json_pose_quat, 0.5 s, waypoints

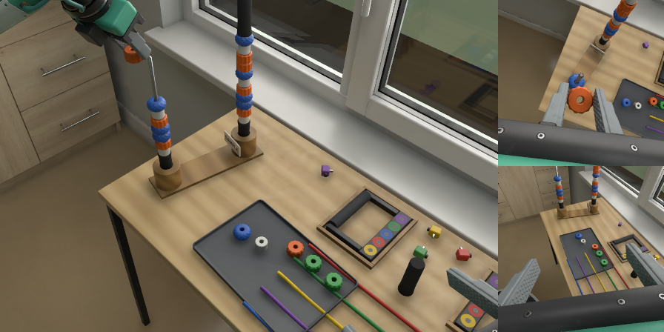R 434 -220 394, 43 79 -44, 90 -40 16, 110. L 587 365 370, 51 5 -86, 12 -99 1, 32. Base. Camera 160 -249 817, 54 45 -71, 65 -76 1
{"right": {"position": [0.434, -0.220, 0.394], "rotation": [0.230, -0.688, -0.498, -0.476], "gripper": 0.110}, "left": {"position": [0.587, 0.365, 0.370], "rotation": [0.011, -0.962, -0.061, -0.265], "gripper": 0.032}, "base": [0.000, 0.000, 0.000]}

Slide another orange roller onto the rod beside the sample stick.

{"right": {"position": [0.435, -0.220, 0.393], "rotation": [0.230, -0.688, -0.498, -0.475]}, "left": {"position": [0.621, 0.370, 0.363], "gripper": 0.000}}
